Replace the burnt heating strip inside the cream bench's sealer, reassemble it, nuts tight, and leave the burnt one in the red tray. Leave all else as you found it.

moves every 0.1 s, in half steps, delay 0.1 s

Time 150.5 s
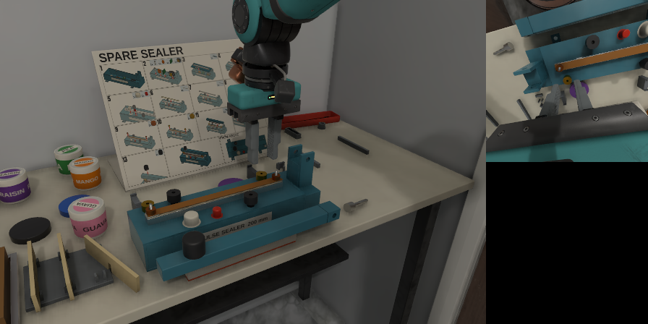C527 R514571400500600501413500451028

R499542502
R500546500
R501536498
R501522498
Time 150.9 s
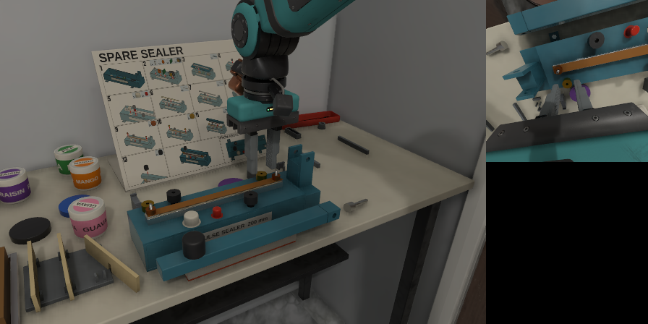C527 R513577400500600500413500451028

hold
hold
hold
R501498498500500500472
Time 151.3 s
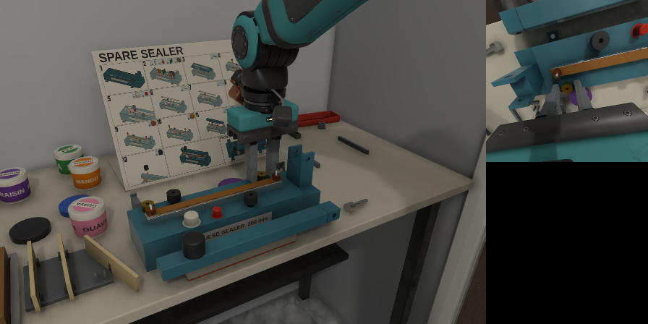C527 R513580400500600501413500451028

hold
hold
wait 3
R501490498
R501478498
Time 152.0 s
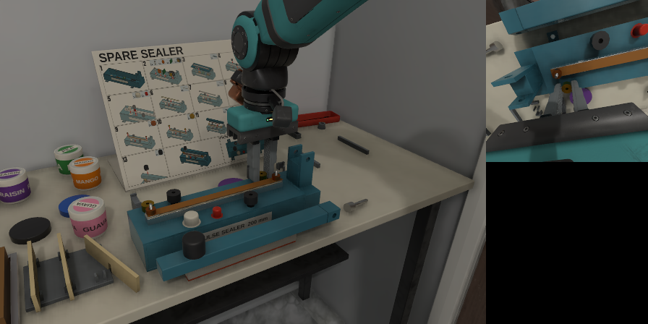C527 R513580400500600500413500451018

R501462498
R501450498500496500500
R504454495500474500500
R509464491500444500500
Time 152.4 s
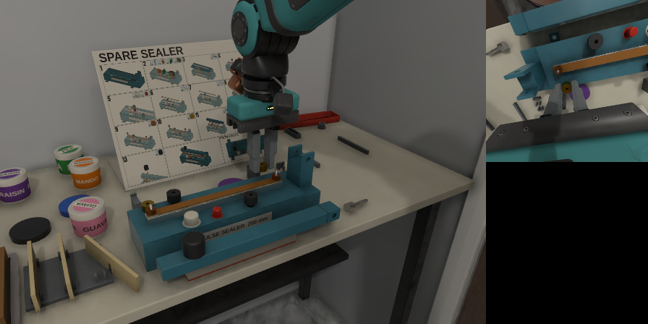C527 R513574400500600501413500450018

R510482489500414500500
R509490491500398500500
R508494493498388499500
R508496493497386501500
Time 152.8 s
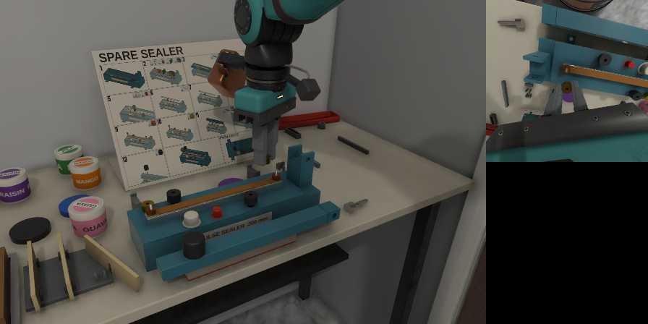C527 R515571399500600501447501415018

R509496491499384502500
R507496490499386502500
R508496488500384500500
R507496490500384500500
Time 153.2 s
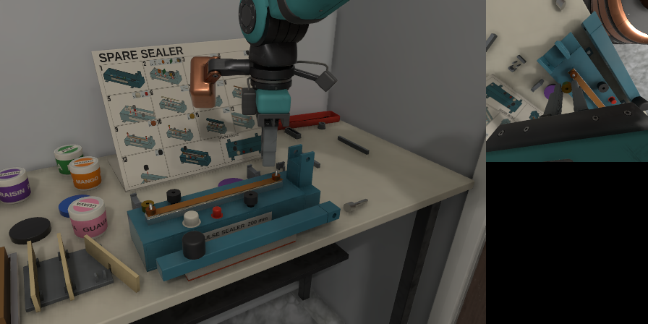C527 R516571397499600500513500401018

R509498491500384500500
R509496491500386500500
R509498491500386500500
R507498490500384500500
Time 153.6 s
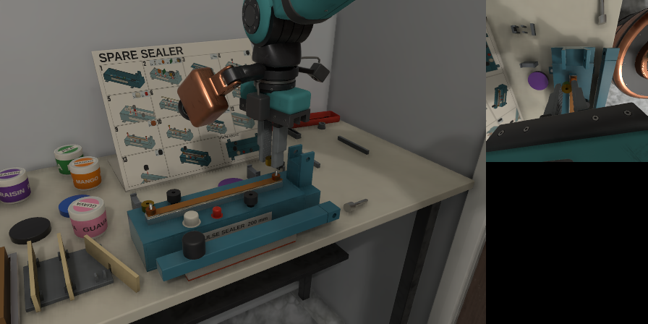C527 R517570396499600500573501431018

R506498492500384500500
R506498492500386500500
R509504491501402498500
R510508489501420498500
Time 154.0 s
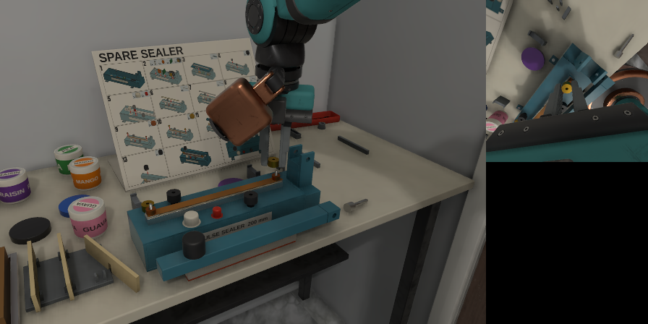C527 R518570395499600500600501492018

R509510491501452498500
R504506495500476500500
R501504498
R500504500
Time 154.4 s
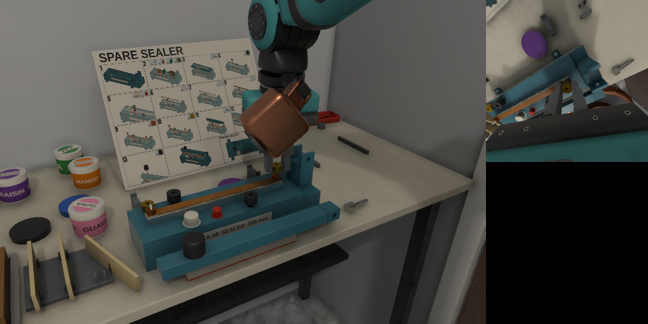C527 R519572394500600500598500521018

hold
hold
hold
R501502498
R501506498500502500500
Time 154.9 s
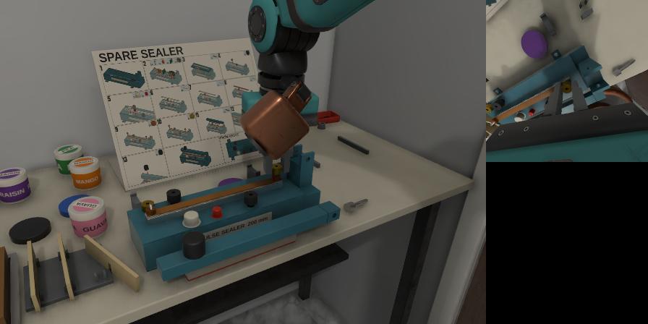C527 R519573394500600500598500521018

R501506498500516500500
R501502498500538500500
R500500500500576500500
R500500500500608500500
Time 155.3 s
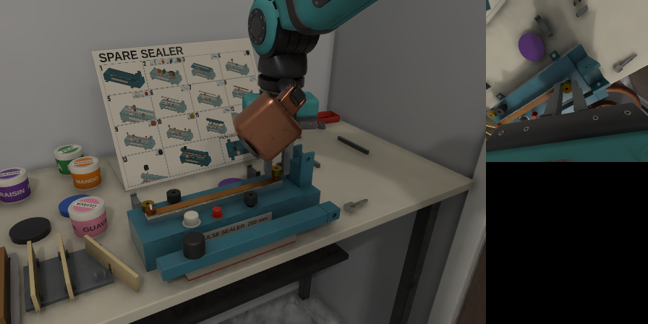C527 R519574394500600500600500509018

R500500500500632500500
R500500500500640500500
R501500498500642500500
R501500498500642500500
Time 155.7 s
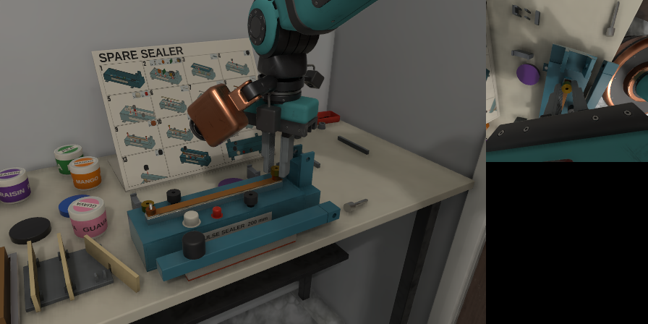C527 R519574394500600500579500438018

R501500498500642500500
R501500498500642500500
R501500498500640500500
R501500498500640500500
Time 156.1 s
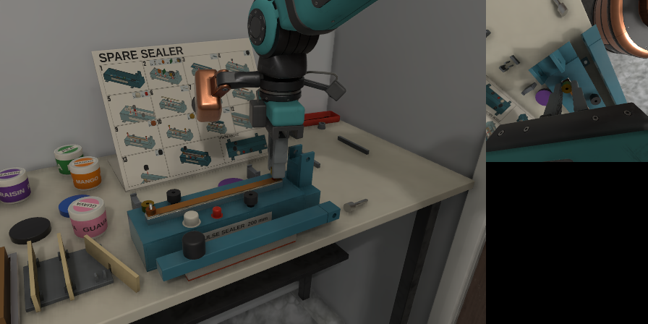C527 R519574394500600500507500400018

R501500498500642500500
R501500498500642500500
R501500498500642500500
R501500498500642500500
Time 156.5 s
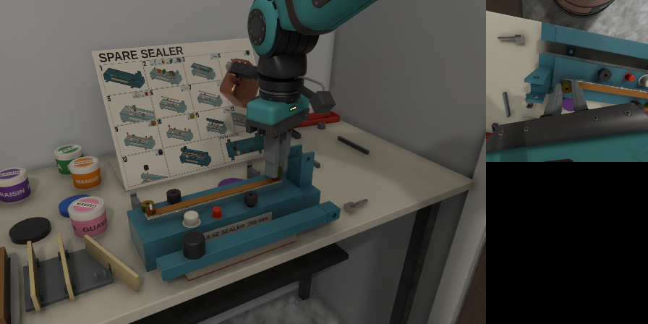C527 R519574394500600500431500428018

R501500498500642500500
R501500498500642500500
R501500498500642500500
R501500498500642500500
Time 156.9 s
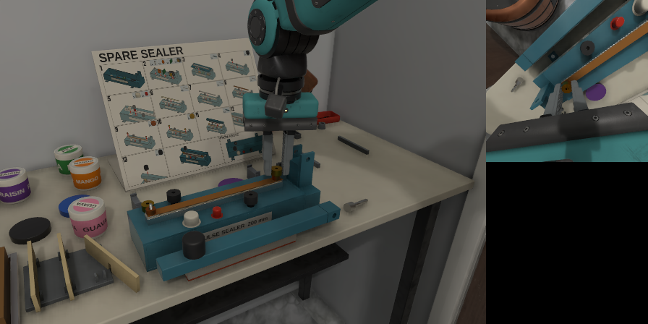C527 R519574394500600500400500503018

R501500498500642500500
R501500498500640500500
R501500498500640500500
R501500498500642500500
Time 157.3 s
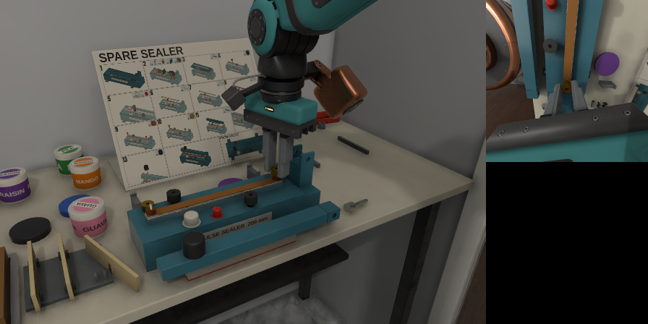C527 R519574394500600500435500576018

R501500498500642500500
R501500498500642500500
R501500498500642500500
R501500498500636500500
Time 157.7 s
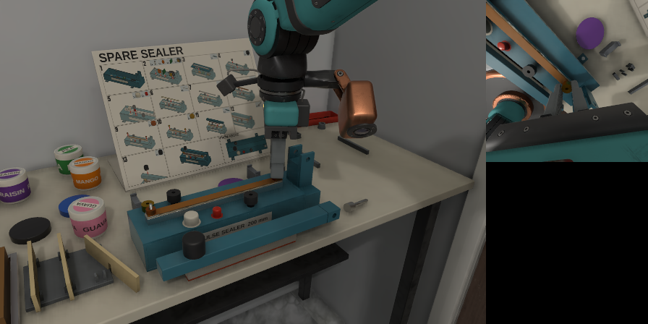C527 R519574394500600500513500599018

R500500500500612500500
R500500500500580500500
R500500500500546500500
hold
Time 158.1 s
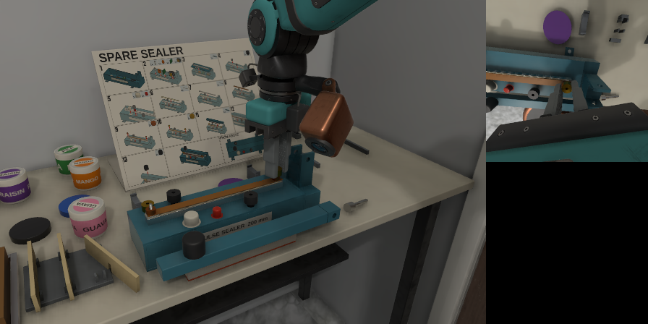C527 R519574394500600500569500573018

hold
hold
hold
R500500500502482501510
R500500500502460501507
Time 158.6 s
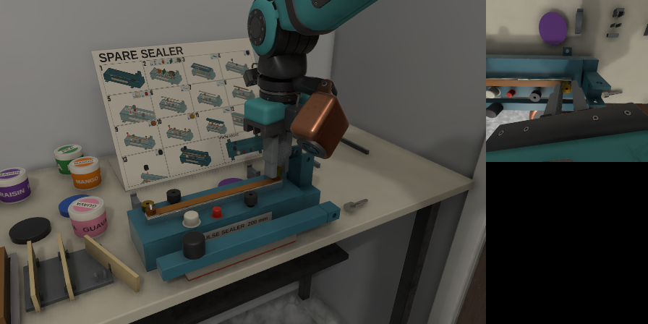C527 R519574394500600500573500569018

R501500498500422500500
R502498496500390500500
R501498498500368500500
R501498498500360500500
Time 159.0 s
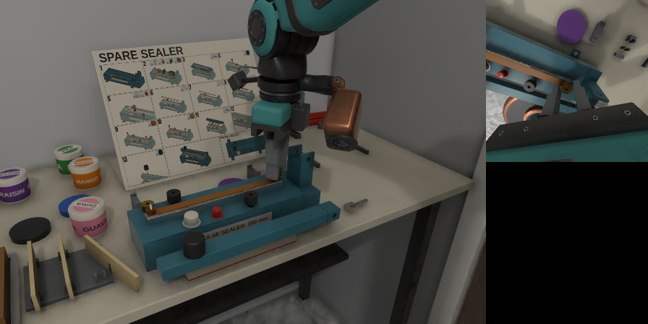C527 R519574394500600500534500594025

R501498498501360498500
R501498498501360498500
R501498498502360501500
R501498498502358501500
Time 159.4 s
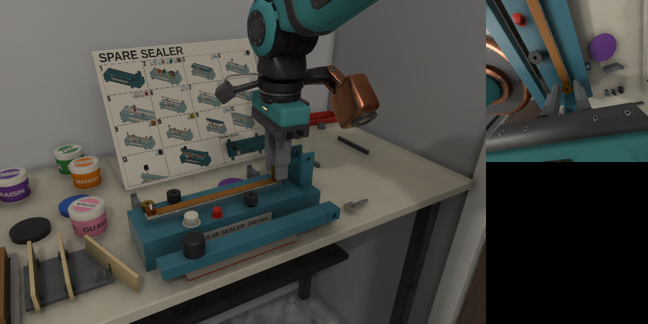C527 R519574394500600500453500588025

R501496498502358501500
R501496498500358500500
R501496498500360500500
R501498498500360500500
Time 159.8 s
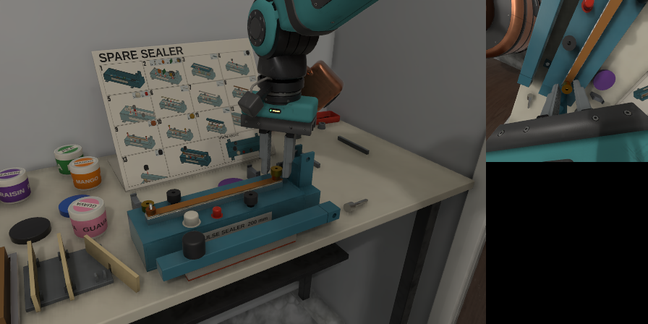C527 R519574394500600500403500524025

R501498498502360501500
R501498498502358501500
R501498498500358500500
R501498498500360500500
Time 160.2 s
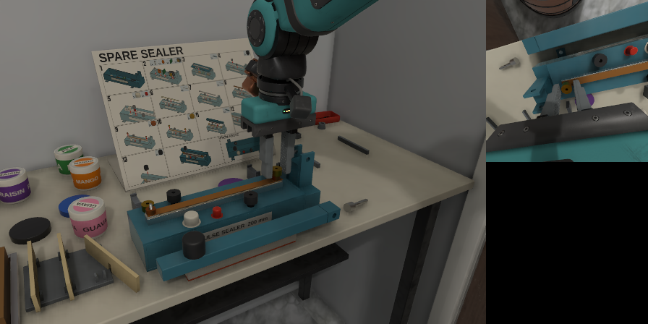C527 R519574394500600500417500444025

R500498500500360500500
R502498501499360502500
R503496499500358500500
R503498499500358500500
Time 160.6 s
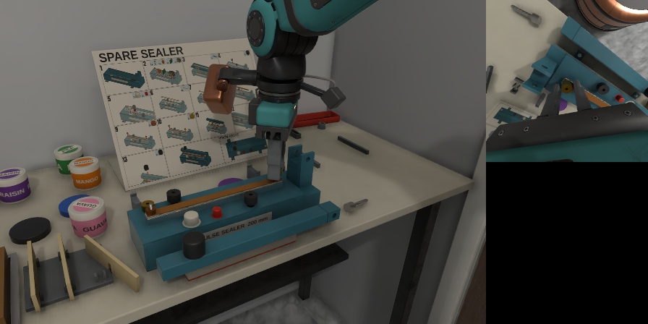C527 R519574394500600500485500401025

R501496498500360500500
R501498498500360500500
R501498498498360499500
R501498498498358499500
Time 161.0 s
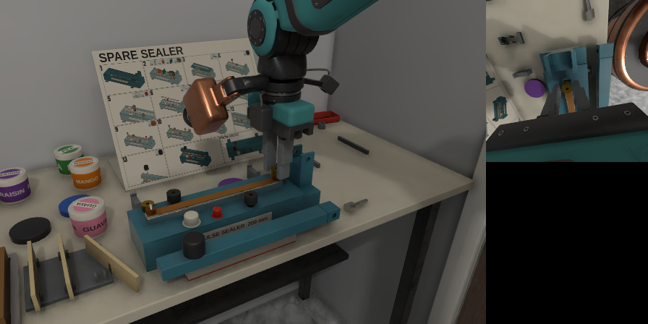C527 R519574394500600501564501423025

R500498500498358499500
R500498500500364500500
R501498498500390500500
R501498498500424500475
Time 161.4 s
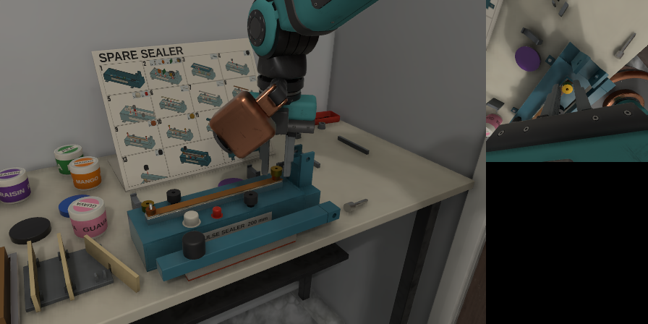C527 R519574394500600500600500494025

R501498498500472500500
R501498498500518500500
R500498500500570500500
R500498500500610500500
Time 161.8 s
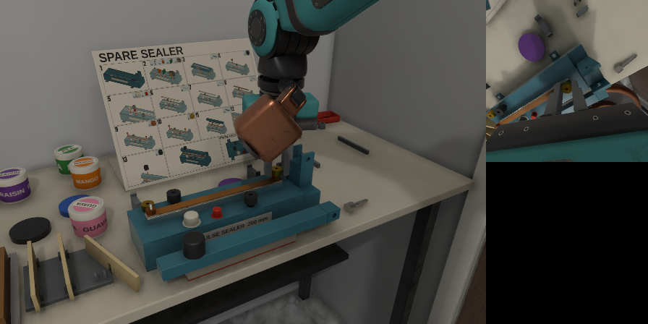C527 R519574394500600500600500509018

R501498498500632500500
R501498498500640500500
R501498498500642500500
R501498498500642500500
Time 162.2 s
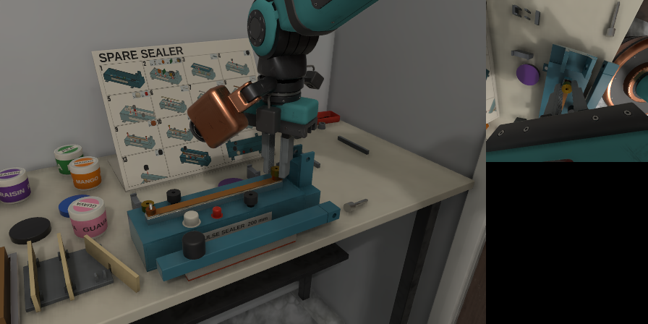C527 R519574394500600500579500438018

R501498498500642500500
R501498498500640500500
R501498498500640500500
R501498498500640500500
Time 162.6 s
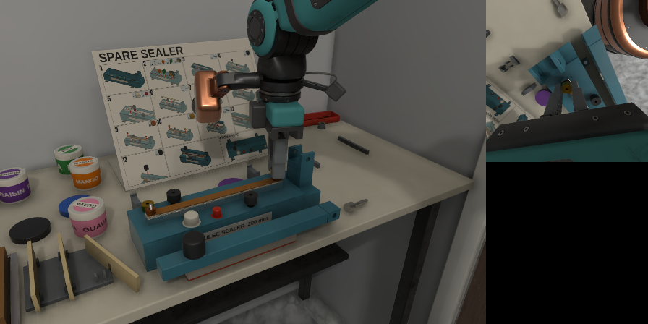C527 R519574394500600500507500400018

R501498498502642501500
R501498498502642501500
R501498498502642501500
R501498498500640500500
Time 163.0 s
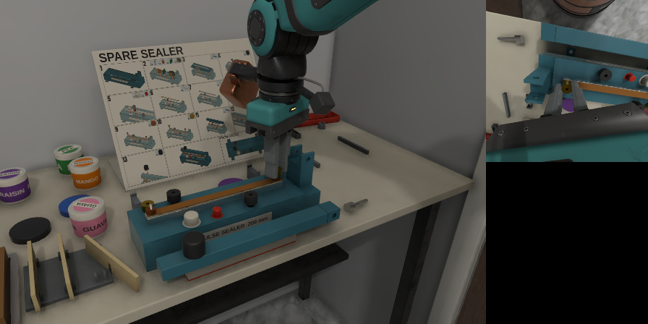C527 R519574394500600500430500428018

R501498498500640500500
R501498498500640500500
R501498498500642500500
R501498498500642500500
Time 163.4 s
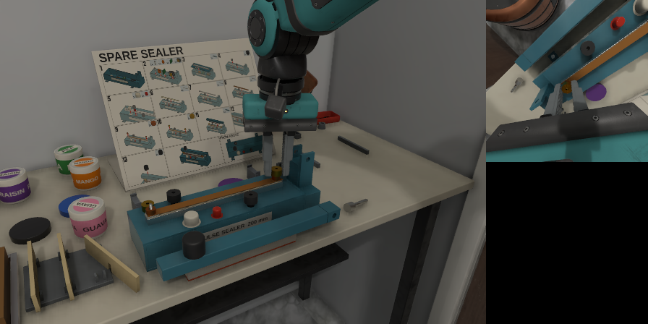C527 R519574394500600500400500503018

R501498498500642500500
R501498498500640500500
R501498498500640500500
R501498498500640500500
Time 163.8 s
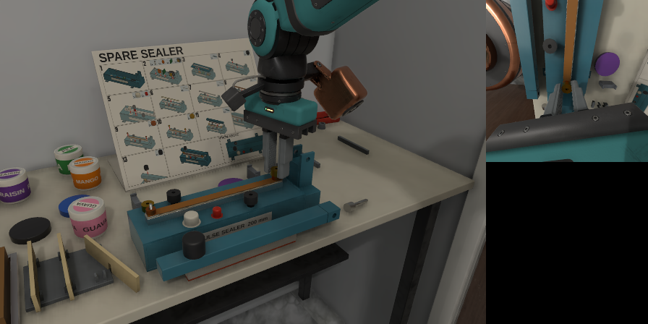C527 R519574394500600500436500577018

R501498498500640500500
R501498498500642500500
R501498498500642500500
R501498498500636500500
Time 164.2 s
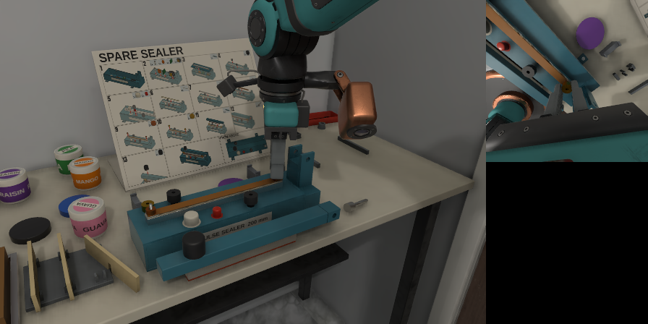C527 R519574394500600500514500599018

R501498498500610500500
R501498498500580500500
R500498500500544500500
hold
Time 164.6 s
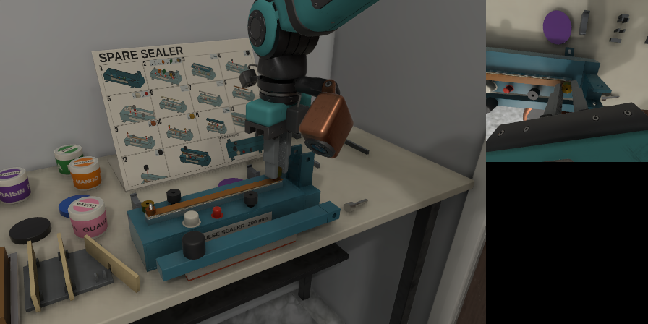C527 R519574394500600500569500572018

hold
hold
R500498500500482500510
R501498498500462500508
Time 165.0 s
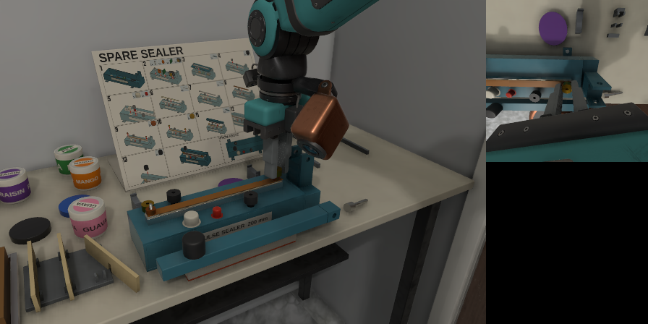C527 R519574394500600500573500569019

R501498498500422500500
R501496498502390501500
R501496498502368501500
R501498498500360500500
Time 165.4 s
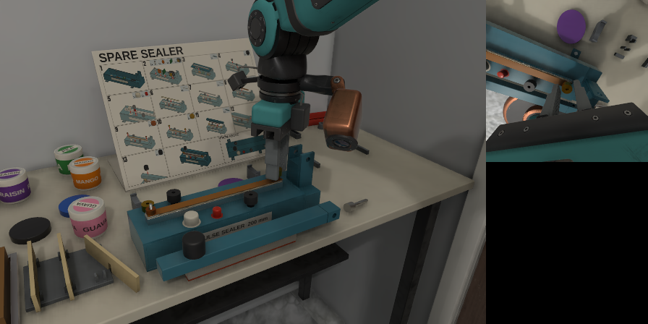C527 R519574394500600500534500594026

R501498498501360498500
R501498498501358498500
R501498498502360501500
R501498498500360500500
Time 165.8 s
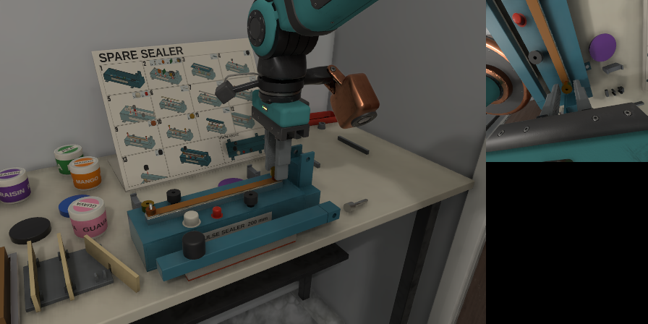C527 R519574394500600500453500588026

R501498498500360500500
R501498498500358500500
R501498498502358501500
R501498498502358501500
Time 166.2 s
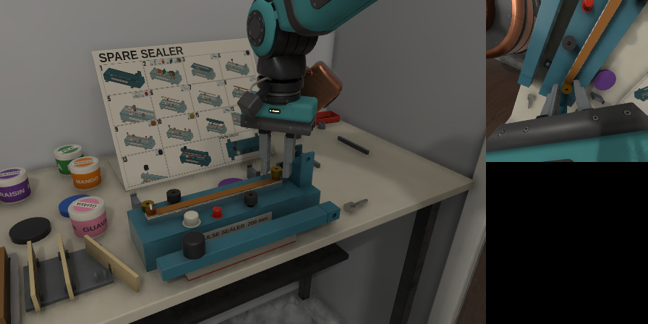C527 R519574394500600499403500524026

R500498500502360501500
R501498498500360500500
R501498498500360500500
R501498498500358500500
